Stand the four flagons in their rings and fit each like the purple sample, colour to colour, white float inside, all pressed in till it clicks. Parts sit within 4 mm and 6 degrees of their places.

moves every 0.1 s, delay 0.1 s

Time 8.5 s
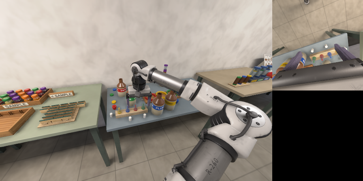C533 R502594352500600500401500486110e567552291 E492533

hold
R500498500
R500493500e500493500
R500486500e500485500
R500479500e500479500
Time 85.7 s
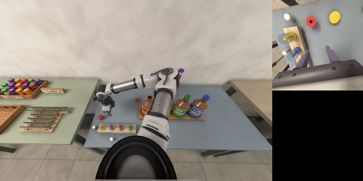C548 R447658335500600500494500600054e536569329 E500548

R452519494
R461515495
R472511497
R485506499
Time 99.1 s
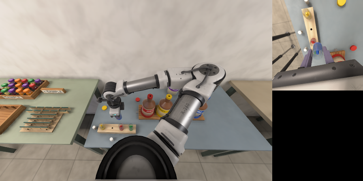C548 R473633318499600501495499600035e558552310 E500548

R549480516
R549480515
R549481514
R549481513
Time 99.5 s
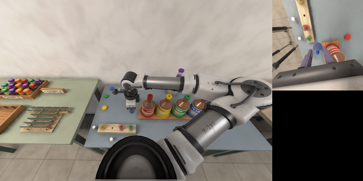C548 R494624324499600500495500600035e574551289 E500548

R550480512
R550480511
R549480510
R550480510
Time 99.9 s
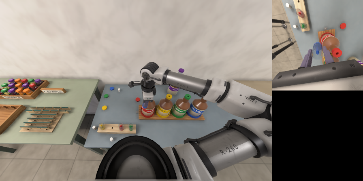C548 R515616329499600500495500600035e582551270 E500548

R550481509
R550482509
R551483509
R552484508
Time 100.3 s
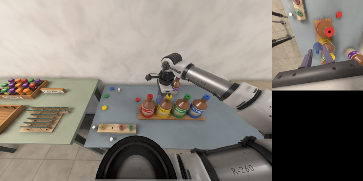C548 R536608334499600500495500600035e585552257 E500548

R552485507
R552486507
R552488508
R553490508
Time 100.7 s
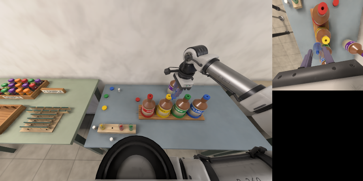C548 R558601337499600500495500600035e585553251 E500548

R553492508
R553494507
R554497507
R554499508
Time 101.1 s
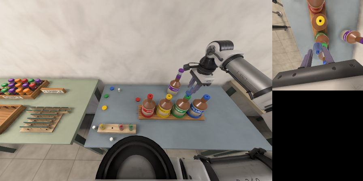C548 R581598340499600500495500600035e586554250 E500548

R554502509
R553505509
R552508509
R550511508
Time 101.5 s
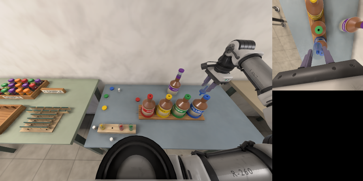C548 R604599344499600500495500600035e586556255 E500548

R540512507500500499500
R528511506
R514507504
hold
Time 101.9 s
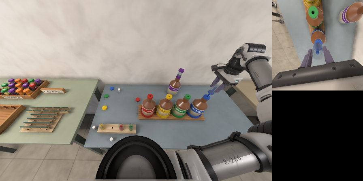C548 R619603346499600500495500600035e586559263 E500548

R500500501
hold
hold
R499504501
R499508501
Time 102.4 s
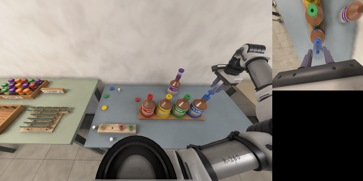C548 R620604347500600500495499600035e586560263 E500548

R500513501
R500515500
R500516500
R500516500
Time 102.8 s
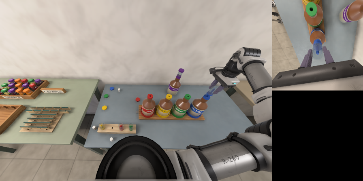C548 R620609347500600500495499600035e586562263 E500548

R500516500
R500516500
R500517500
R500522500
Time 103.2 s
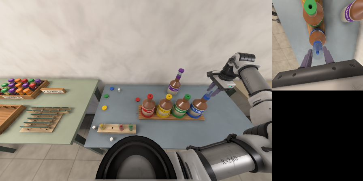C548 R620613347500600501495499600035e587565263 E500548

R500523500
R500522500
hold
hold
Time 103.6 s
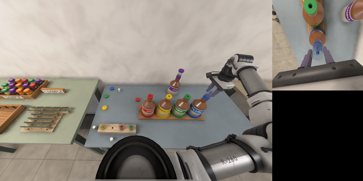C548 R620615348501600501494499600035e587566263 E500548

R500510500
R500501500499500501514
R500499500499500501500
hold
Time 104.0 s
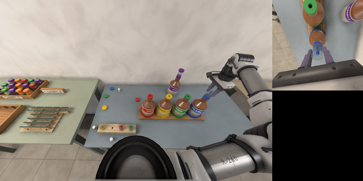C548 R620614347500600500494500600035e587565262 E500548

hold
hold
hold
hold
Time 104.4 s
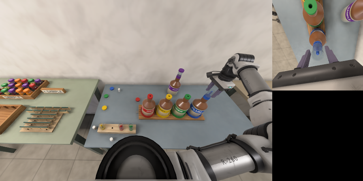C548 R620614347500600500495500600049e587565262 E500548

hold
R500488500
R499476501
R492472503
R482477506
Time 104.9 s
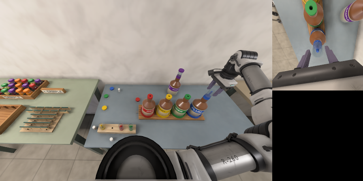C548 R619609347500600500495500600049e586562263 E500548

R467480511
R455485516
R449494518
R448505519
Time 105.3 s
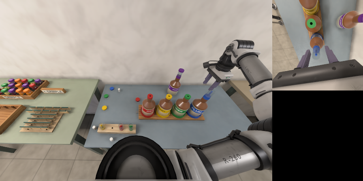C548 R607600351500600500495500600049e585557264 E500548

R449514519
R451521519500500501497
R452525519
R453526519500500500495
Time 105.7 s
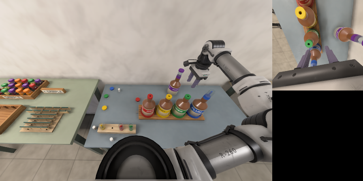C548 R585605359500600500495500600049e584559269 E500548

R454527519
R454528519
R454528518
R453527519501500500496
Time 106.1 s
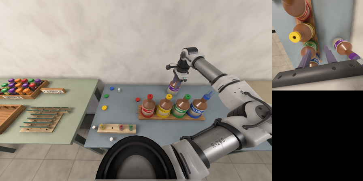C548 R565617367500600500495500600044e582563278 E500548

R453527519
R453526519
R453526518500500501500
R453525518
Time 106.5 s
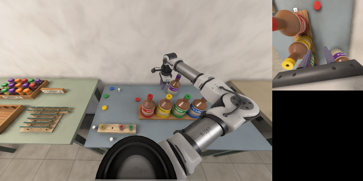C548 R545628375500600500495500600040e578568290 E500548

R453524519
R452523519500500500497
R452523519500500500497
R451523519
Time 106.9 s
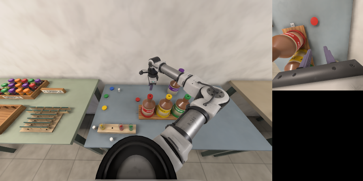C548 R525639383500600500495500600040e569573304 E500548

R451522519501500500497
R451521519
R451521519
R451520519
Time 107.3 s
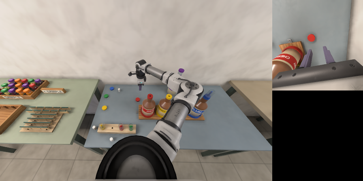C548 R504648391499600500495500600037e556578317 E500548

R450519519
R450518519
R450518518
R450518519
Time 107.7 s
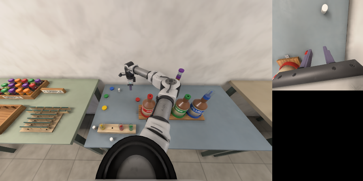C548 R482657399499600500495500600037e538584328 E500548

R449518519
R451516518
R460513515
R472510511
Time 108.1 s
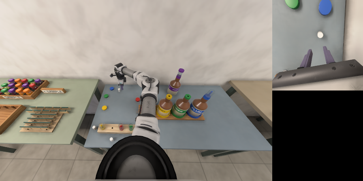C548 R461664407499600500495500600037e515589335 E500548

R485506506500500500500
hold
hold
hold
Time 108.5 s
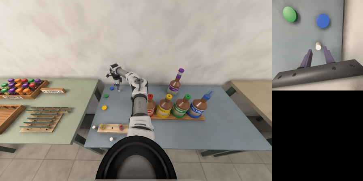C548 R453667410499600500495500600037e504591337 E500548

hold
hold
R500508501
R499516502
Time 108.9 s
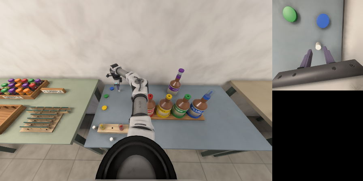C548 R453667410499600500495500600037e504591337 E500548

R499517502
R500511501
R500506499
hold
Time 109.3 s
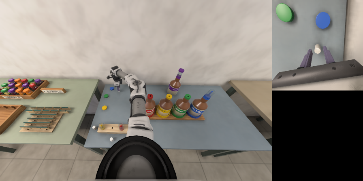C548 R453673410499600500495500600037e501594336 E500548

R500500500
R500499501500500500480
hold
R500500500
hold
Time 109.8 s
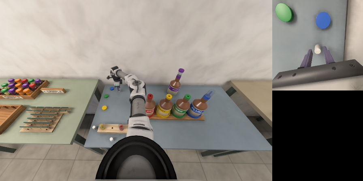C548 R453673410499600500495500600029e501594336 E500548

hold
hold
R504493499
R509486497
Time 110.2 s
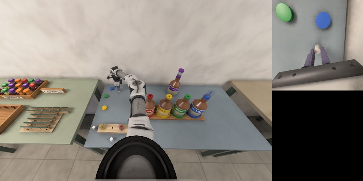C548 R453673410499600500495500600020e501594336 E500548

R523482491
R536483486
R545482483500500500500
R548481481
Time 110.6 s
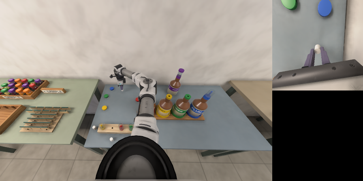C548 R464666406499600500495500600020e515590335 E500548

R549480481e553490483
R549479481
R549478482
R549477482
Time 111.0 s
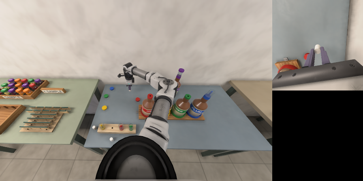C548 R485657398500600501495499600020e538585328 E500548

R548477482
R547476482
R547475482
R547474482
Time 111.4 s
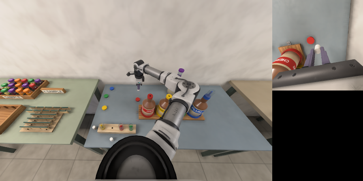C548 R505647390500600501495499600020e556578317 E500548

R546473482
R546473483
R546473483
R545472483
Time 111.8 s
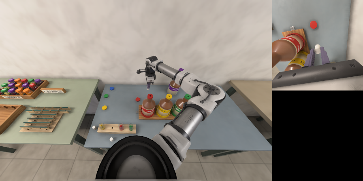C548 R525636383500600500495500600020e568572305 E500548

R544470483
R544469483
R544469483
R544469484
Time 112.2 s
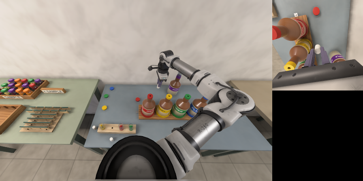C548 R544623375500600500495500600020e576565292 E500548

R543469484
R543468484
R543469483
R544469483
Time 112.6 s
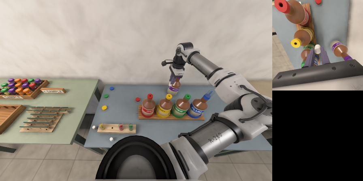C548 R563609369500600500495500600020e580559281 E500548

R545471483
R546473483
R548478482500500500500
R549482481
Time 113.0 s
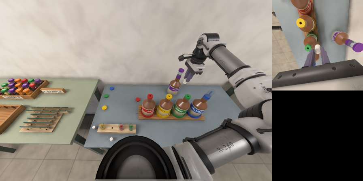C548 R582597361500600500495500600020e582554272 E500548

R550489480
R551495480
R552502480
R550507481
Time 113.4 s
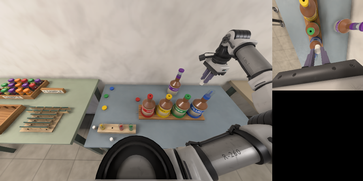C548 R604593353499600500495499600020e583553267 E500548

R540510485
R528511489
R515507494
hold
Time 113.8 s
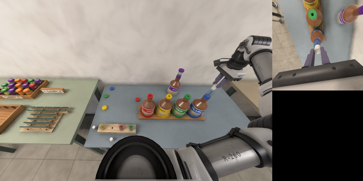C548 R619597347499600500495500600020e584556265 E500548

hold
hold
R500504500
R499508500
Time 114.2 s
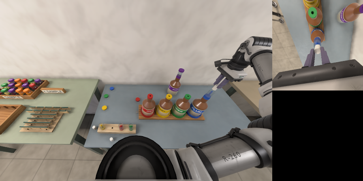C548 R620597347500600500495500600020e585556265 E500548

R499512499
R500514500
R500514500
R500512500
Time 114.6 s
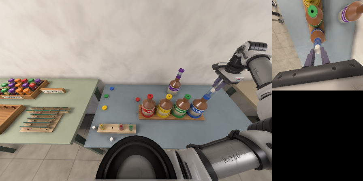C548 R620602347500600500495500600020e585558264 E500548

R500510500
R500508500
hold
hold
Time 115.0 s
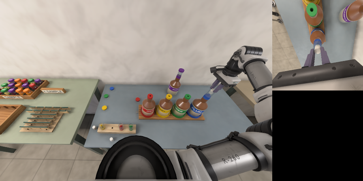C548 R620606347500600500495500600020e586561263 E500548

hold
R500500500500500500510
R500500500500500500508
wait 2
R500497500
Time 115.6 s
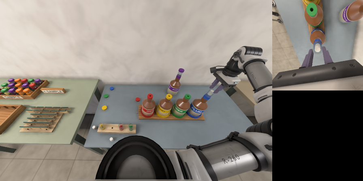C548 R620606347500600500495500600030e586561263 E500548

R500490500
R500485501
R499485501
R499488500
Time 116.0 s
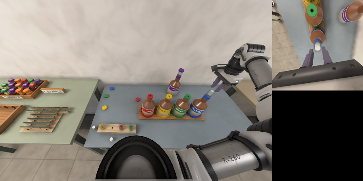C548 R620603347500600500495500600028e585559264 E500548

hold
hold
hold
hold
hold
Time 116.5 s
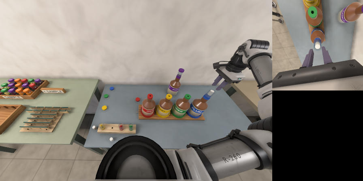C548 R619600347500600500495500600028e585557264 E500548

B496499500
B485494500
B470487500
B458482500
B453480500
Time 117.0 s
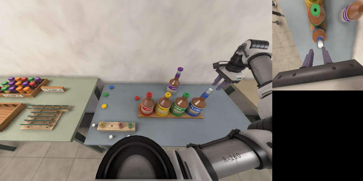C548 R619600347500600500495500600028e586557263 E500548

B454481500
B462484500
B476490500
hold
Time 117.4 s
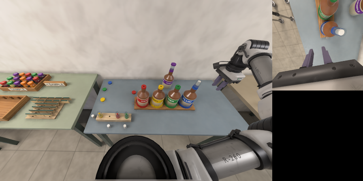C548 R619600347500600501495499600028e585558265 E500548

hold
R499501503
hold
hold
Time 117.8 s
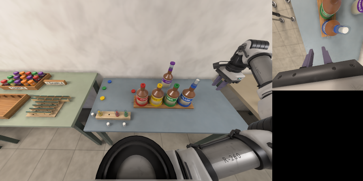C548 R619600347500600500495500600028e585557264 E500548

hold
hold
R487503499
R473507498
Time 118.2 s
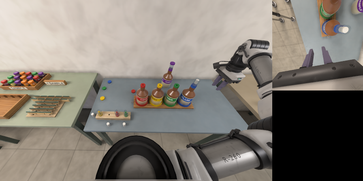C548 R620600347500600500495500600028e585557264 E500548

R460511497
R451514497500500500503
R447516497
R446517497500500501506
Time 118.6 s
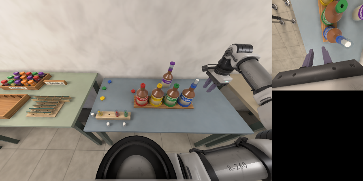C548 R604604346500600500495500600028e586559257 E500548

R446517497
R446517497500500501505
R447517497
R447517497500500501504
